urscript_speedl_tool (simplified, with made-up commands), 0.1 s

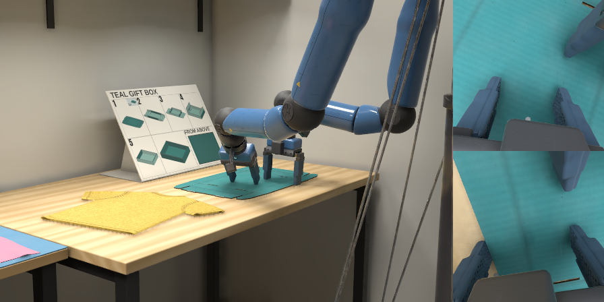R 167 397 1883, -4 100 3, -80 -5 60, 94. L 55 393 1865, 22 81 54, 92 0 -39, 63. Base. Camera 414, 0 17 99, 100 0 0

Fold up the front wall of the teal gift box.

right: speedl(in_tool([0.000, 0.002, -0.018, 0.00, 0.00, 0.00]), a=5)
right: rq_move(0)
left: speedl(in_tool([0.000, 0.000, 0.000, 0.00, 0.00, 0.00]), a=5)
left: rq_move(81)
set_base([0.000, 0.000, 0.00])
